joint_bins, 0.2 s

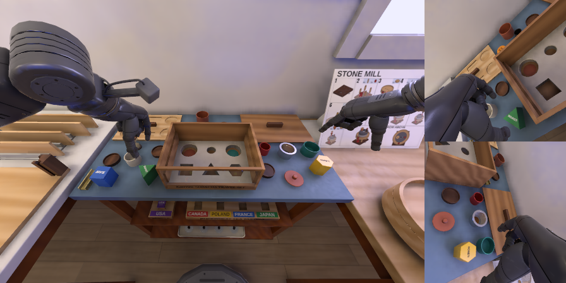R joints 113 77 -73 107 98 -84 -15, 481 -371 160, 2 -22 -98, 73 67 -14, 72, tips 15 -12 123, 15 105 124, 6 44 75, -10 40 66, -21 39 59. L joints 119 51 -78 121 85 -98 65, 458 185 158, -18 6 -98, -98 3 18, 38, tips 15 -11 124, 15 -83 125, 6 -44 74, -10 -40 66, -21 -39 59. Torso joints 138. Base. Head 0 32. Camera 202 -1 431, 70 0 -72, 0 -100 0

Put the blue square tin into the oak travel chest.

128 128 128 128 128 128 128 191 128 128 128 128 128 128 128 128 128 128 128 128 128 128 128 119 156 126 133 126 136 104 100 128 128 128 128 128 128 128 128 128 128 128 128 128 128 128 128 128 128 128 128 128
